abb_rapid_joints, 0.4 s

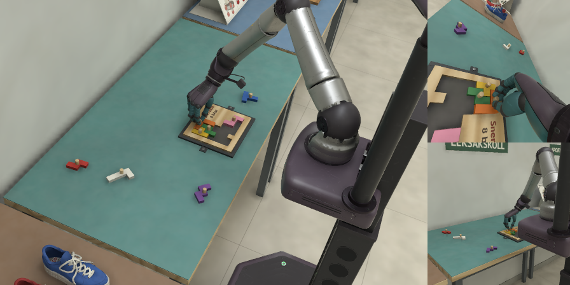R joints 41 60 11 86 -142 -50 52, 512 -153 39, -1 4 -100, 41 91 3, 5, tips 15 38 124, 24 58 126, 6 57 126, -10 41 63, -21 40 57. Torso joints 800. Base. Camera 37 1152 1256, 22 -69 -69, -91 -39 11
MoveAbsJ [40.7,60.3,11.5,86.1,-142.2,-49.5,51.8], vmax, fine, tool0;
g_MoveTo 5.3;
Set_thumb [15.0,37.5,124.2];
Set_index [23.8,58.3,125.8];
Set_middle [6.4,57.2,125.6];
Set_ring [-9.5,41.0,62.7];
Set_little [-21.2,40.1,56.5];
Set_torso [799.9];
Set_base [0.0,0.0,0.0];

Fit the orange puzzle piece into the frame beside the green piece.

MoveAbsJ [40.8,60.8,11.4,85.9,-142.1,-49.3,51.5], vmax, fine, tool0;
g_MoveTo 0.0;
Set_thumb [15.7,40.5,123.5];
Set_index [23.3,55.9,125.0];
Set_middle [6.4,56.1,124.9];
Set_little [-21.0,40.2,56.4];
Set_base [0.0,-0.1,0.0];
